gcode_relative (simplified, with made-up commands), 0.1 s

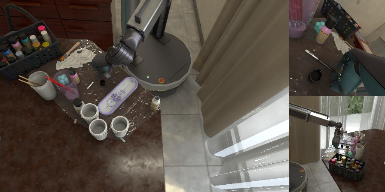R 118 -656 787, 0 0 -100, -98 -21 0, 3, tips 18 32 104, 18 64 105, 6 36 87, -9 31 78, -18 32 70. Camera 581 -945 1587, -26 38 -89, 72 69 9

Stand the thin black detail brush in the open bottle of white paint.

G91 G1 X0.0 Y0.1 Z-2.5 A0.0 B0.0 C0.0 S2.9
